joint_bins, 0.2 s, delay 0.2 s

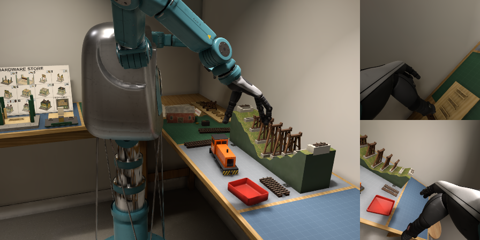R joints 11 132 -31 129 85 -18 42, 373 -427 308, 0 0 -100, 100 0 0, 96, tips 15 -12 123, 21 106 124, 4 106 125. L joints 76 77 -74 85 74 -53 20, 524 523 253, 1 0 -100, -99 -14 -1, 52, tips 15 0 125, 15 -92 126, 6 -43 74. Torso joints 397. Base. Camera 86 -1303 608, 10 94 -32, 99 -10 2

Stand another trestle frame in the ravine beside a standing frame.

128 128 127 128 130 129 126 255 128 128 128 128 128 128 128 128 128 128 128 128 129 127 128 129 139 128 128 128 128 128 128 128 128 128 128 129 148 138
